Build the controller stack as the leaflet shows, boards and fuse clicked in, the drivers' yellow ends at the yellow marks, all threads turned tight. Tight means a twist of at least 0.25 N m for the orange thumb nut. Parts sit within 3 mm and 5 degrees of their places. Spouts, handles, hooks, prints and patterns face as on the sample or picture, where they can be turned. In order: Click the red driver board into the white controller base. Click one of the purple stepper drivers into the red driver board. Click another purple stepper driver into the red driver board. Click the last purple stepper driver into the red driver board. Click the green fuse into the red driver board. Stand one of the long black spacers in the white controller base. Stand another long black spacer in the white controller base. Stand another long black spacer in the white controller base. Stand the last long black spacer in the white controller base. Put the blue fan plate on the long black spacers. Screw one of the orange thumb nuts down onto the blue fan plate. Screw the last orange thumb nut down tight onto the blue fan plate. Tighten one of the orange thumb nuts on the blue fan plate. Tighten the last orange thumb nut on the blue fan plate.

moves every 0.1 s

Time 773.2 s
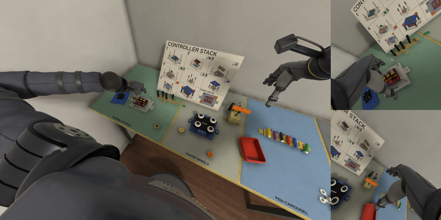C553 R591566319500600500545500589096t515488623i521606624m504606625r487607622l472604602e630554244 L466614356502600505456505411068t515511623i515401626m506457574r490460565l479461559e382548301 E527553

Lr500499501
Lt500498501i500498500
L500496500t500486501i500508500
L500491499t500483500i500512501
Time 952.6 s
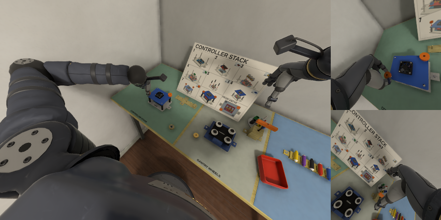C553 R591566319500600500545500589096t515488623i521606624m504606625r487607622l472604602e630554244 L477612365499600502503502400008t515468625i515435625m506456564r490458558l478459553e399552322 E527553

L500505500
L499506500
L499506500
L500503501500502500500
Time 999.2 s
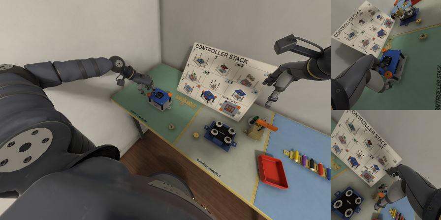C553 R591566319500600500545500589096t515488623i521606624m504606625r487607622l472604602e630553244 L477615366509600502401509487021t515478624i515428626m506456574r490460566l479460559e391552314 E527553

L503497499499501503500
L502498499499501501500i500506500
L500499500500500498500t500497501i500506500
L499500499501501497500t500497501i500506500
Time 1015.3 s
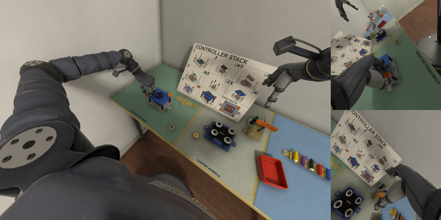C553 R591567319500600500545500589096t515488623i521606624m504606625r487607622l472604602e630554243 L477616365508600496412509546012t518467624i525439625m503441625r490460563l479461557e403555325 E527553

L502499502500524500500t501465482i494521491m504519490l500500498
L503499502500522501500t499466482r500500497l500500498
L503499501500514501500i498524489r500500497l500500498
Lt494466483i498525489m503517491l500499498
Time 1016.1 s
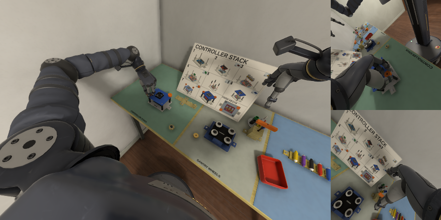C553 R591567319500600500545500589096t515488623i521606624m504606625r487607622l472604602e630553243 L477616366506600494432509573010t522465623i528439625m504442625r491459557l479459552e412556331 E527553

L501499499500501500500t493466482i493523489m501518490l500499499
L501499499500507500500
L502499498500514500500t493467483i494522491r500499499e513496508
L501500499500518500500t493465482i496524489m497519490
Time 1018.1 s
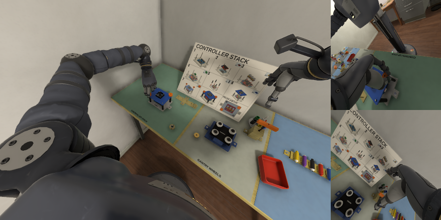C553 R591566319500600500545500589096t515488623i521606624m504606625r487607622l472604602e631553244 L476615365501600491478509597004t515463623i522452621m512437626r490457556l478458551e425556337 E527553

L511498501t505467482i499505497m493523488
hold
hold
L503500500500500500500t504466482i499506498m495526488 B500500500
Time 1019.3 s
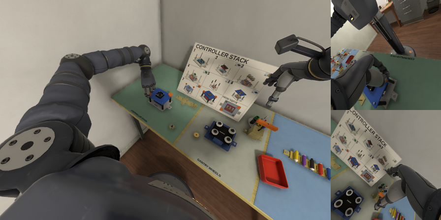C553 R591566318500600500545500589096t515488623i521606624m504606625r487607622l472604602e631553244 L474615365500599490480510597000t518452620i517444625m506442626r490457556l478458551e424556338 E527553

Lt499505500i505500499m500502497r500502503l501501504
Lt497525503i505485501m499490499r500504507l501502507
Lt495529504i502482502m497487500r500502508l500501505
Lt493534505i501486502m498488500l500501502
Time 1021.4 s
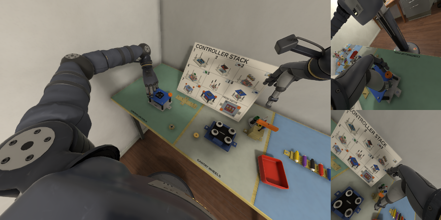C553 R591566318500600500545500589096t515488623i521606624m504606625r487607622l472604602e630553243 L478615366503600492469508595033t515477625i524429626m506429625r490460566l479461560e423556337 E527553

L502499500500474499500
L503499500500471499500
L503500500500473499500e476496488
L503499501501477500500
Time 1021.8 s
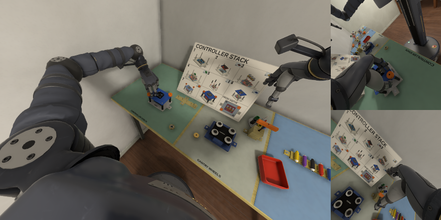C553 R591566318500600500545500589096t515488623i521606624m504606625r487607622l472604602e630553243 L480614366506600494435509576033t515477625i524429626m506429625r490460566l479461560e414555332 E527553

L502499501501484500500
L502499501501490499500
L502500502500495499500
R501501501 Lm498501500
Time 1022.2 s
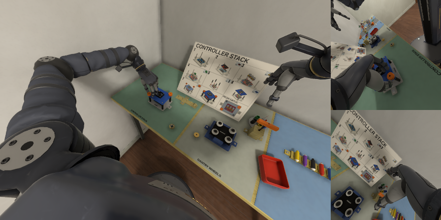C553 R591565319500600500545500589096t515488623i521606624m504606625r487607622l472604602e630553244 L480614366507600496423508564034t515477625i524429626m507429625r490460566l479461560e410554330 E527553

hold
hold
hold
L502501503501502500500
L501501503501505500500m498501500
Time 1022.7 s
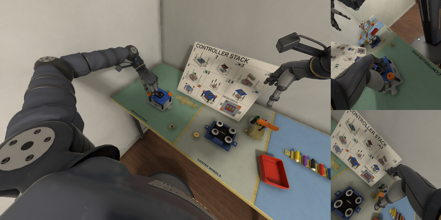C553 R591565318500600500545500589096t515488623i521606624m504606625r487607622l472604602e630553244 L480614366507600495424509564034t515477625i524429626m507429625r490460566l479461560e410555330 E527553

L499502503500509500500
L498503503500511500500
L498503503500510500500
L498503502500507501500m499502500
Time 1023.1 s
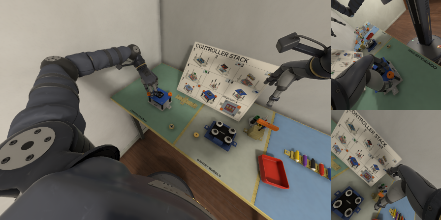C553 R591565318500600500545500589096t515488623i521606624m504606625r487607622l472604602e630553244 L479614367507600494433509574034t515477625i524429626m506428625r490460566l479461560e413555332 E527553

hold
hold
hold
hold
hold
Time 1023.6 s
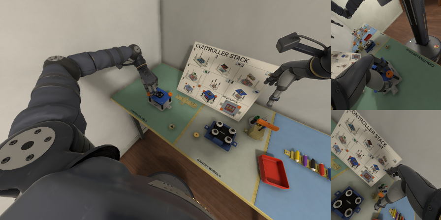C553 R591565318500600500545500589096t515488623i521606624m504606625r487607622l472604602e630553244 L479614367506600494435508576033t515477625i524429626m505430625r490460566l479461560e414555332 E527553

L499499499500501500500m501500500
L498498498
Lm501499500
hold
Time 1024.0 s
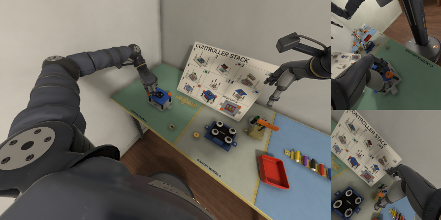C553 R591565318500600500545500589096t515488623i521606624m504606625r487607622l472604602e630553244 L478614366506600494436508576033t515477625i524429626m506430625r490460566l479461560e413555332 E527553

hold
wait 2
Lt502482499i498508501
Lt504469492i498516495
Lt505469491i498517495
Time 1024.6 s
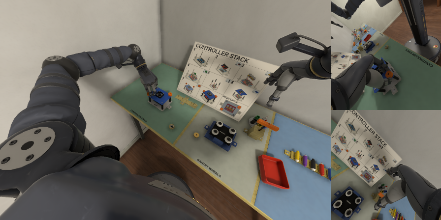C553 R591565318500600500545500589096t515488623i521606624m504606625r487607622l472604602e630553243 L478614366506600494436508576020t515467625i523434626m506429625r490460566l479461560e413555332 E527553

Lt506464484i499516495
Lt506464482i498516495
Lt506464480
Lt507464479
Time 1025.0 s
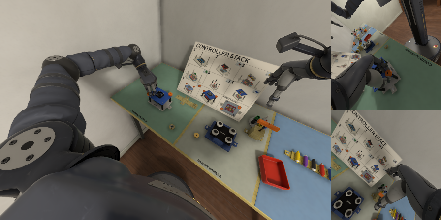C553 R591565318500600500545500589096t515488623i521606624m504606625r487607622l472604602e630553243 L478614367506600494435508576017t514462623i523432626m506429625r490460566l479461560e414555331 E527553

Lt507464478
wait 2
Lt506473486i498515496
Lt502490497i499505499
Lt500501500i500499500m500499500
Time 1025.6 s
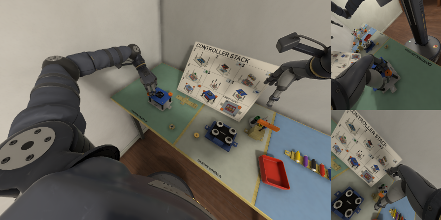C553 R591565318500600500545500589096t515488623i521606624m504606625r487607622l472604602e630553243 L478614367506600494435508576017t514462623i522431626m506429625r490460566l479461560e414555331 E527553

Lt500501500i500498500m500497500
L503499497t500501499i500495500m500496500
Lt500500499i500494500m500495500
Lt501508500i501498500m500498500
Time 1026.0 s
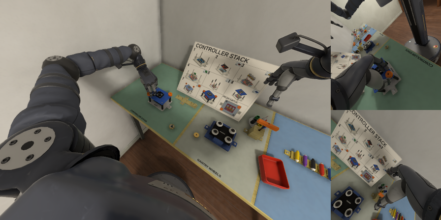C553 R591565318500600500545500589096t515488623i521606624m504606625r487607622l472604602e630553243 L478614366506600494436508576028t513468624i522427626m506425625r490460566l479461560e413555332 E527553

Lt502510500i501502500m500501500
Lt502511501m500505500
Lt501504501
hold
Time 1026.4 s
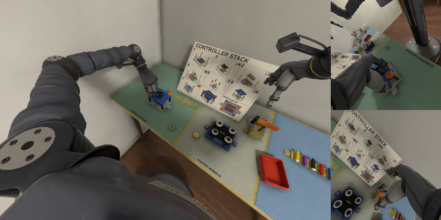C553 R591565318500600500545500589096t515488623i521606624m504606625r487607622l472604602e630553244 L478614366506600494436508576036t515479624i523429626m506428625r490460566l479461560e413555332 E527553

Lt500498500i500501499
hold
hold
L500497500
L500494500
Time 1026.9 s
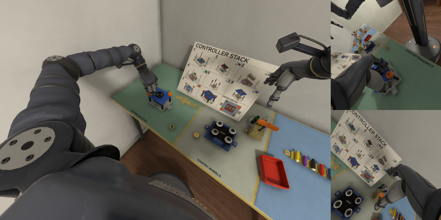C553 R591565318500600500545500589096t515488623i521606624m504606625r487607622l472604602e630553243 L478613366506600494436508576033t515477624i523430625m506429625r490460566l479461560e413555332 E527553

L500489500
L500485500
L500486500
L500491499
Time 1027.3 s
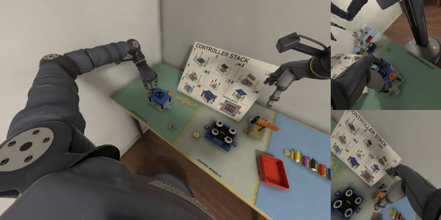C553 R591565318500600500545500589096t515488623i521606624m504606625r487607622l472604602e630553244 L478608366506600494436508576033t515477624i523430625m506429625r490460566l479461560e413554332 E527553

L503496499499496500500
L507499500500491500500
L510501499500482500500e490498494
L512501499500474500500e483497489
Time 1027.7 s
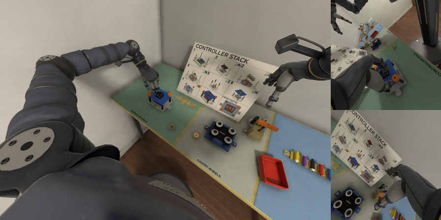C553 R591567318500600500545500589096t515488623i521606624m504606625r487607622l472604602e630554243 L482609366507600495422508563033t515477624i523430625m506429625r490460566l479461560e410555330 E527553

L514500498500466500500e477495485
L515501498501461501500
L516500499501459500500
L517500499500459500500
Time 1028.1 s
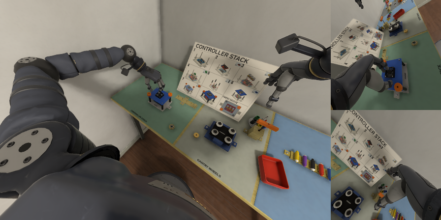C553 R591566318500600500545500589096t515488623i521606624m504606625r487607622l472604602e630553243 L488609366507600499401507511033t515477624i523430625m506429625r490460566l479461560e402552324 E527553

L515500498500462500500
L514500498500465500500
L514500499500467500500
L514500499500468500500
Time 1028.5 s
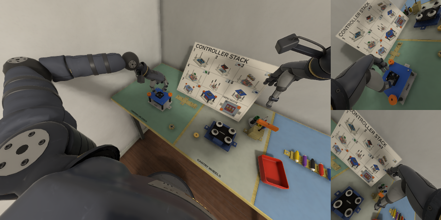C553 R591566318500600500545500589096t515488623i521606624m504606625r487607622l472604602e630553243 L494609366506600502408506462033t515477624i523430625m506429625r490460566l479461560e398550321 E527553

L513500498500469500500
Re499500500 L514501498500467500500e511508509
L515500500500464500500e519513514
L516500501500461500500e526509520
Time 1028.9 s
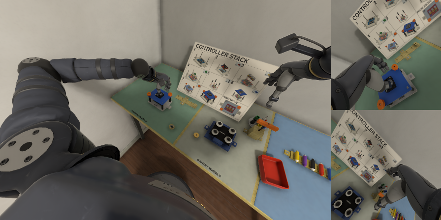C553 R591566318500600500545500589096t515488623i521606624m504606625r487607622l472604602e630553243 L500609365504600504437506423033t515477624i523430625m506429625r490460566l479461560e403553325 E527553

L517500501500459500500
L516500500500461500500
L515500499500465501500
L512500500500474501500
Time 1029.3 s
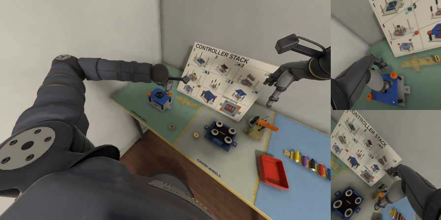C553 R591566318500600500545500589096t515488623i521606624m504606625r487607622l472604602e630553243 L507609365501600506485506401033t515477624i523430625m506429625r490460566l479461560e419556335 E527553

L510500500500484501500
L506500499500492500500
L502500499500497500500
hold
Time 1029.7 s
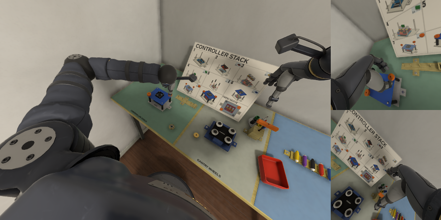C553 R591566318500600500545500589096t515488623i521606624m504606625r487607622l472604602e630553243 L509609365501600506496506400033t515477624i523430625m506429625r490460566l479461560e426557338 E527553

hold
L500501500
L500502500
L500503500
L500506501499500500500
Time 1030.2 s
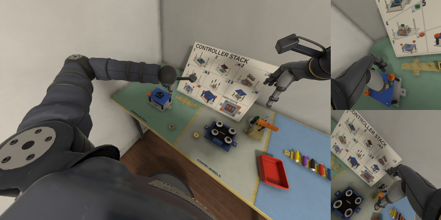C553 R591566318500600500545500589096t515488623i521606624m504606625r487607622l472604602e630553243 L509610365500600506495506400033t515477624i523430625m506429625r490460566l479461560e426557338 E527553

L500508501
L501510500
L500509500
L500507500
